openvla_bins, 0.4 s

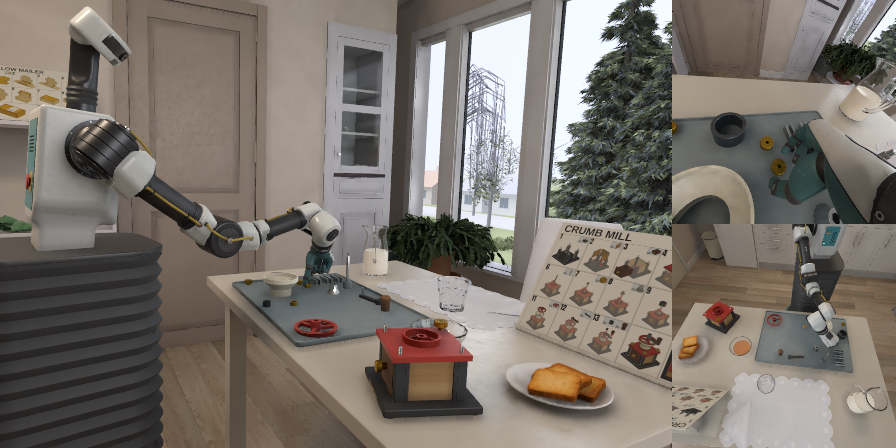R -89 173 1483, -33 93 18, 19 -12 97, 24, tips 15 20 124, 15 73 126, 7 43 74, -10 40 66, -21 39 60. Base. Camera 1143, 3 -99 -12

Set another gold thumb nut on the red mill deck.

128 136 129 128 128 128 36 128 132 128 128 122 128 128 128 128 128 128 128 128 128 128 128 128 128
